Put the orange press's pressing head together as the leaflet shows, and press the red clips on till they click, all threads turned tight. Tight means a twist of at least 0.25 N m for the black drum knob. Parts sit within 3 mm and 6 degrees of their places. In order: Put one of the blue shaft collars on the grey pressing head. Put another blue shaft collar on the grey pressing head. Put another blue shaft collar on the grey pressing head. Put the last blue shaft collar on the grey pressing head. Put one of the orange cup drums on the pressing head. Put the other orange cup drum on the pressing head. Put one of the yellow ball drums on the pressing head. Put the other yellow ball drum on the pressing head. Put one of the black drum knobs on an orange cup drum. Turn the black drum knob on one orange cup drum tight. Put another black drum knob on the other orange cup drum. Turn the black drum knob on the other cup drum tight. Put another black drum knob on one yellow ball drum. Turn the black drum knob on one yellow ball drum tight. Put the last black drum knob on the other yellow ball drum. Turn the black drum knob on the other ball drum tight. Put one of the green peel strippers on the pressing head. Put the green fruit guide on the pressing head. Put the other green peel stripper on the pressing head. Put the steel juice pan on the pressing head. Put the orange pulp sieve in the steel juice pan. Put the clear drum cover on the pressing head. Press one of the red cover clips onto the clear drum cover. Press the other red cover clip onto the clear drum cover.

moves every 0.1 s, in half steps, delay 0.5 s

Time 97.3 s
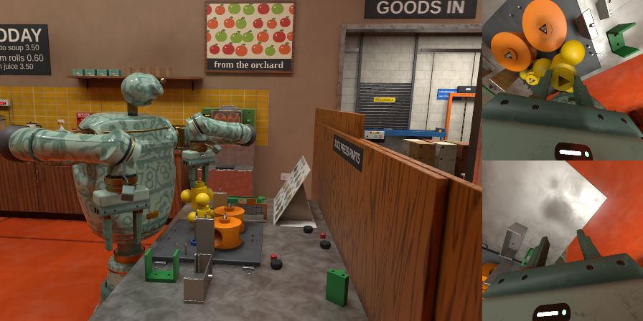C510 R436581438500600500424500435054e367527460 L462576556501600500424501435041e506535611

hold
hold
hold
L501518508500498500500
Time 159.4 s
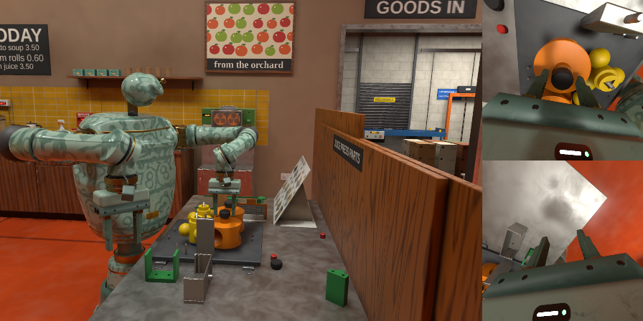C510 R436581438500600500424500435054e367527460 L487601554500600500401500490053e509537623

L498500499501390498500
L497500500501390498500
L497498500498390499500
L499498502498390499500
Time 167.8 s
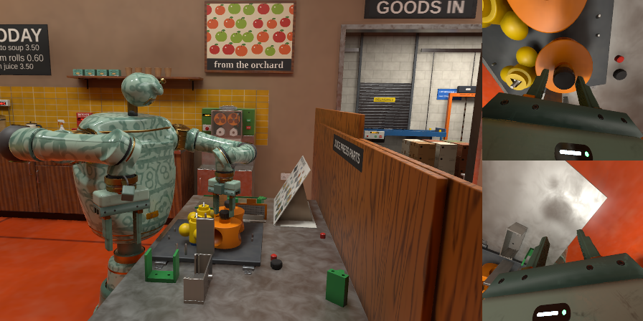C510 R436581438500600500424500435054e367527460 L487601555500600500595500469053e507557623

L500500500502546501460
L500498500500586503460
L496498502500608503490
L496498502500612503490
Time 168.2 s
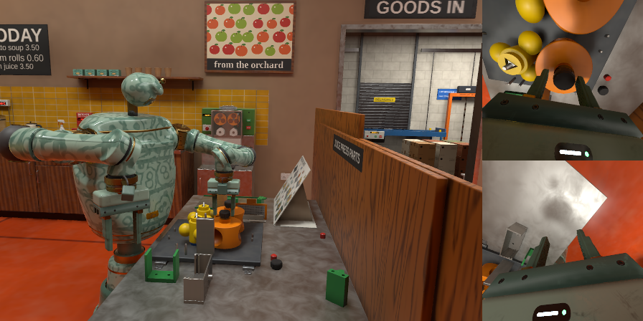C510 R436581438500600500424500435054e367527460 L487601555501600500599499489053e507558623

L496498502502610501490
L496498502502612501500
L496498502502612501500
L496498502502610501500
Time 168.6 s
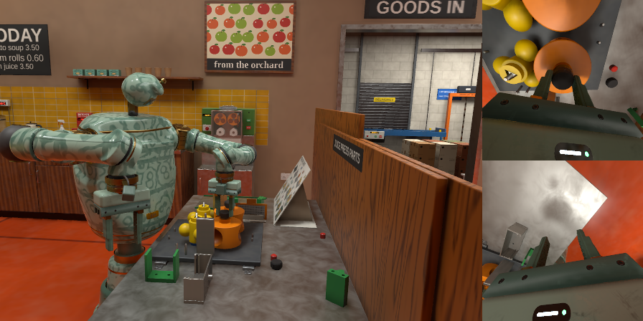C510 R436581438500600500424500435054e367527460 L487601554500600500586499450039e508554623

L496498502503610502500
L497498500503612502500
L497498500502612501500
L497498500503612500500
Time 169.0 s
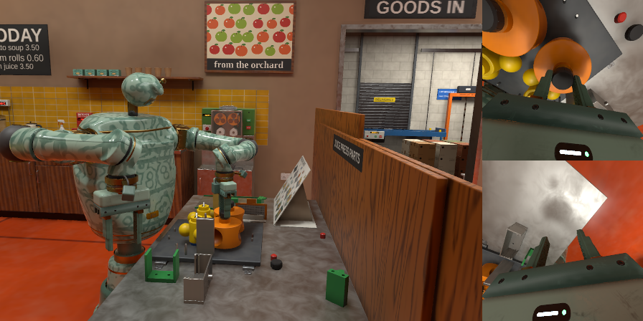C510 R436581438500600500424500435054e367527460 L487601554501600499523499403039e509547624

L499498502503612500500
L499496502502612501500
L497496500500610500500
L497496500500610500500
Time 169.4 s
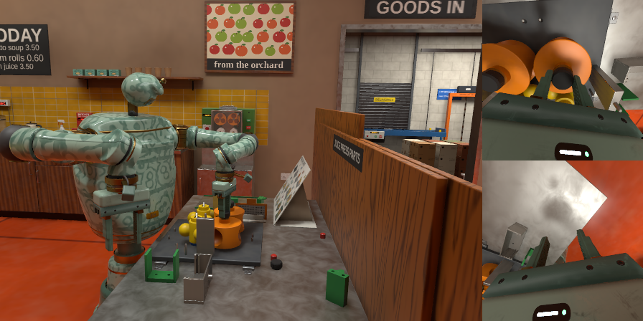C510 R436581438500600500424500435054e367527460 L487602555500600499445499416039e509541624

L497496500500612500500
L497496500500612500500
L497496500502612501500
L497496500502612501500
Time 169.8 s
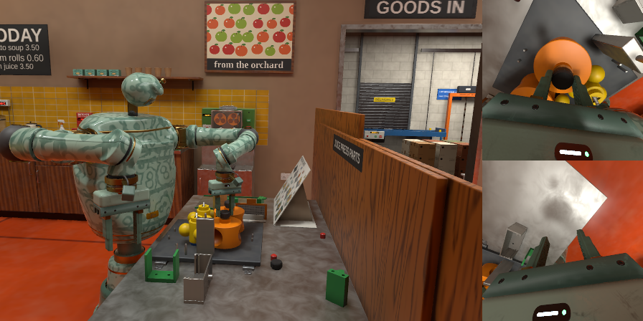C510 R436581438500600500424500435054e367527460 L487602555500600500402500482039e509536623

L497496500500612500500
L499496502502610501500
L499496502502610501500
L499496502502612501500
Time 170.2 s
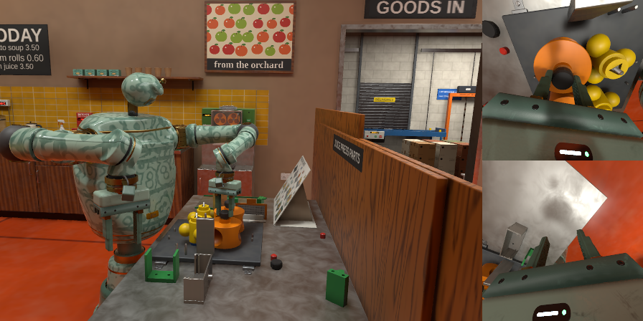C510 R436581438500600500424500435054e367527460 L487602555500600500419500559039e509531622

L499496502503612500500
L499496502503610500500
L499496502503612500500
L499496502503604500500
